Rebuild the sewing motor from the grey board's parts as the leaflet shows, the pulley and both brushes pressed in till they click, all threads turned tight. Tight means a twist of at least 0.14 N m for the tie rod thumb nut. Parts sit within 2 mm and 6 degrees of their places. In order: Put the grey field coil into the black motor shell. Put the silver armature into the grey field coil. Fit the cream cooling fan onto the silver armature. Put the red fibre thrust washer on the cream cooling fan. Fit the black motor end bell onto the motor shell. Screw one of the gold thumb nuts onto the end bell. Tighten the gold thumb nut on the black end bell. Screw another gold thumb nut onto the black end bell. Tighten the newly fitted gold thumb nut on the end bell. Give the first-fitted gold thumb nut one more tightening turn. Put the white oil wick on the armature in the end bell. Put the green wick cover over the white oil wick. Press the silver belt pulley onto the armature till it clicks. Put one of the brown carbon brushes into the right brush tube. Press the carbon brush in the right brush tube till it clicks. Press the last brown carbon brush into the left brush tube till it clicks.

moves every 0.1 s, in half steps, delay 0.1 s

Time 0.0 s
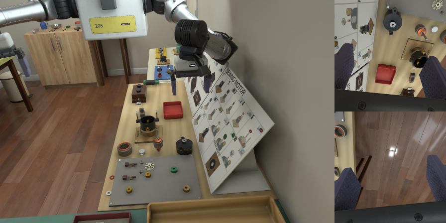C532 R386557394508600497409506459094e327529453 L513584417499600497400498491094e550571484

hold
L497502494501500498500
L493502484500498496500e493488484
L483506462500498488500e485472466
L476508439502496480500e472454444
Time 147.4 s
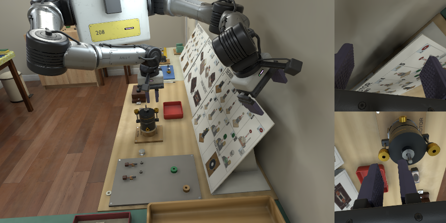C532 R478609450500600500402500483023e417541400 L561571382560579513436557449094e546536457

R512524500500422500500
R511540502500432500500
R506544501500456500500
R503536502500480500500
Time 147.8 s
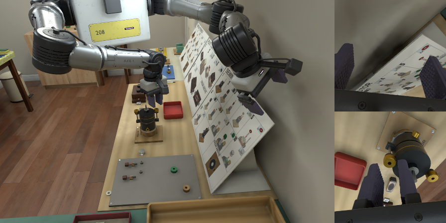C532 R480615450500600500423500436023e420541401 L561571382560579513436557449094e546536457

R501524498
R500516500
R500512500
R500510500
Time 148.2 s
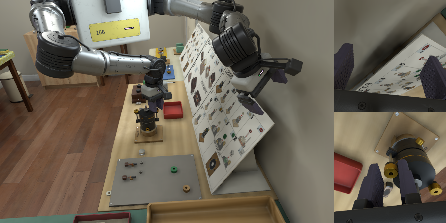C532 R481620451499600500426500433023e421544403 L561571382560579513436557449094e546536457

R500506500
hold
hold
R500500500500506500477
R500500500500514500500e502500501
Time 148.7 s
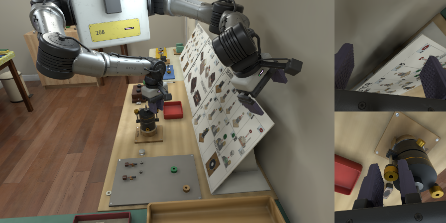C532 R481621451500600500426500433023e421545403 L561572382560579513436557449094e546536457

R500500500500528500500
R500500500500546500500
R500502500500574500500
R502502501501596498500
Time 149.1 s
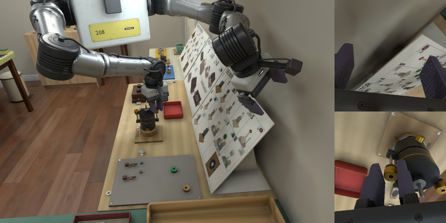C532 R480621450499600500414500449018e421546403 L561571382560579513436557449094e546536457

R502502501500608500500
R502504501500610500500e488532505
R502504501500612500500
R502506501500614500500
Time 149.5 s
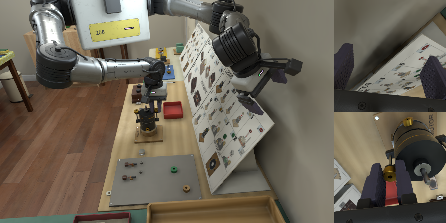C532 R480621450500600500402500517017e418552403 L561571382560579513436557449094e546536457

R502506501500612500500
R502508501500610500500
R502508501500612500500e487540511
R500508500502614501500
